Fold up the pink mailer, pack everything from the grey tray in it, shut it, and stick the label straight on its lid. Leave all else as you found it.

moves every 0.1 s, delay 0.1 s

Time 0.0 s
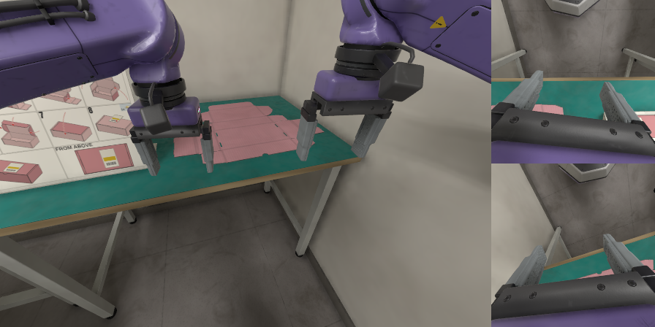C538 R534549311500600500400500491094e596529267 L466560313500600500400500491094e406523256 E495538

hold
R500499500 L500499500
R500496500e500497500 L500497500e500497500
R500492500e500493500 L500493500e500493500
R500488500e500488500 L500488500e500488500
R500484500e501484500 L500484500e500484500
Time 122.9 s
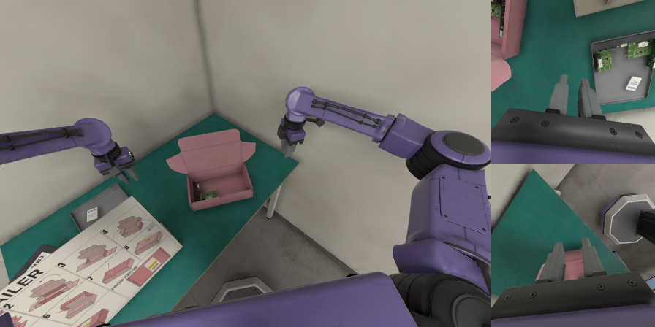C552 R536631361500600500526500404029e595571302 L390640333502600499412501453020e383544261 E491552

L440529487500499501500e481526491
L440529486
L440529484
L440529484501501501500
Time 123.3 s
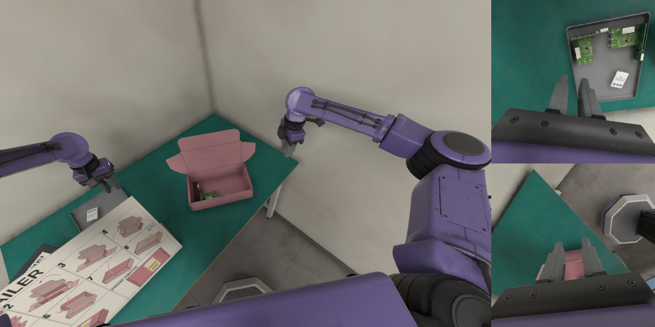C552 R535631361500600500526500404029e595571302 L372648330502600499413501451020e377552258 E491552

L441529483
L442529483501502502500
L442529482
L446528483
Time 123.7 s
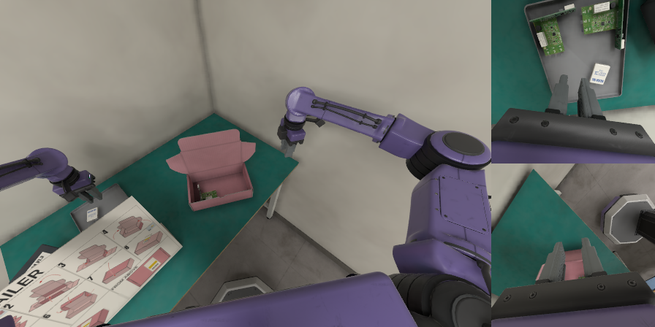C552 R535631361500600500526500404029e595571302 L352658324502600499412501452020e373562256 E491552

L461520487
hold
hold
hold
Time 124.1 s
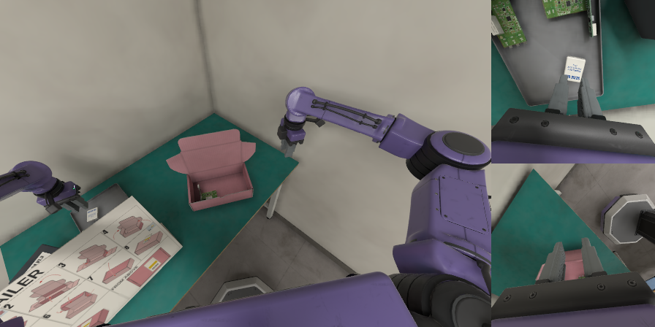C552 R536631361500600500526500404029e596571302 L335667319501600499412500453020e372570257 E491552

hold
hold
hold
L500508500500501500540
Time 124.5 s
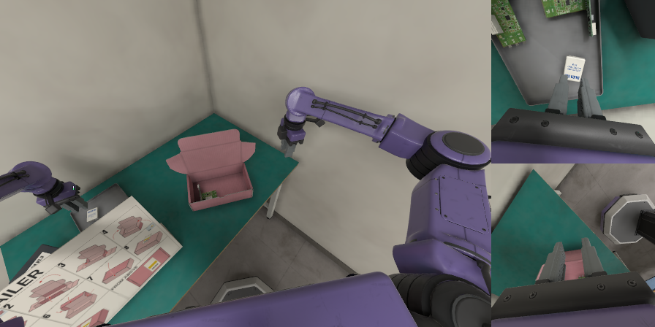C552 R535631361500600500526500404029e595571302 L335667319500600500412500453020e371570257 E491552

L500514500500501500540e500512501
L501520500500500500527e501516504
L500522500e502517506
L500523500
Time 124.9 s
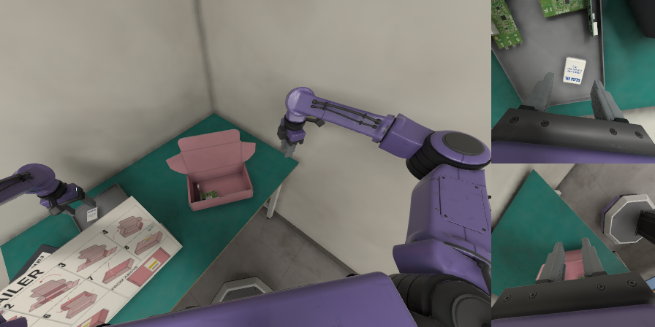C552 R535631361500600500526500404029e595571302 L335671319500600500411500454062e372573257 E491552

L500523501
L501525500
L501527500
L500521499
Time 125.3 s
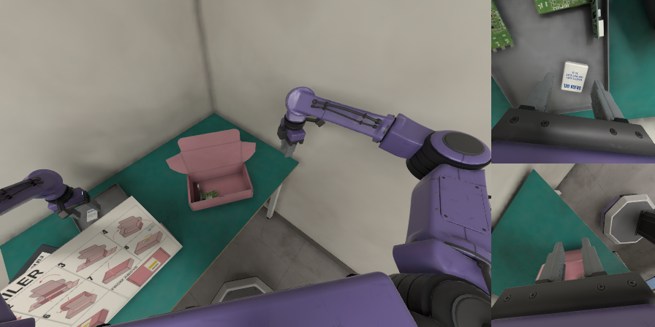C552 R536631361500600500526500404029e595570302 L335678319500600500412500453062e374578260 E491552

hold
hold
hold
hold
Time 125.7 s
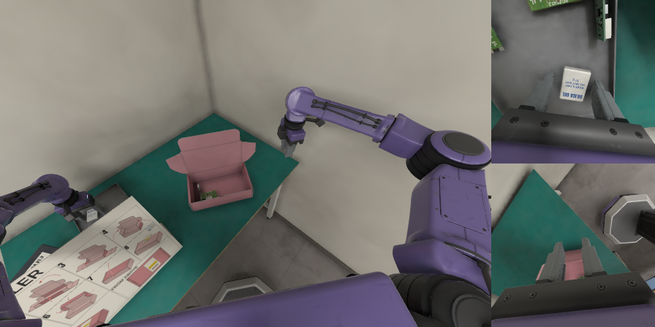C552 R536631361500600500526500404029e596570302 L335684319500600500412500453062e375582262 E491552

hold
L500500500500500500496
hold
hold
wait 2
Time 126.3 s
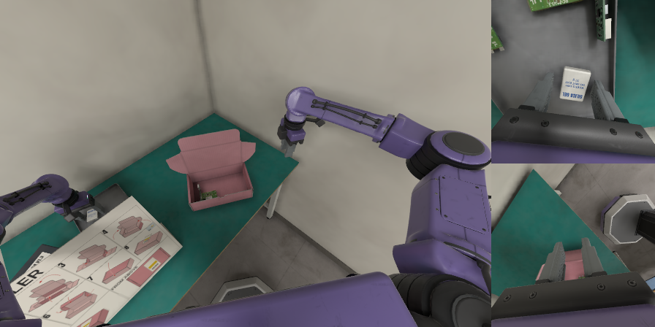C552 R536631361500600500526500404029e595571302 L335684319500600500412500453062e375582262 E491552

L500500500500500500496
hold
L500500500500500500496
hold
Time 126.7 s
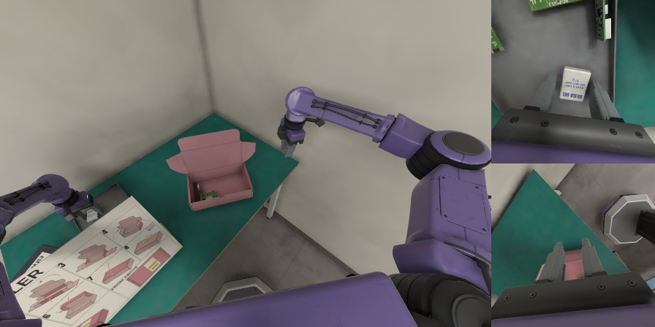C552 R535631361500600500526500404029e595570302 L335684319500600500412500453050e375582262 E491552

L500499500500500500496
hold
L500500500500500500496
L500500500
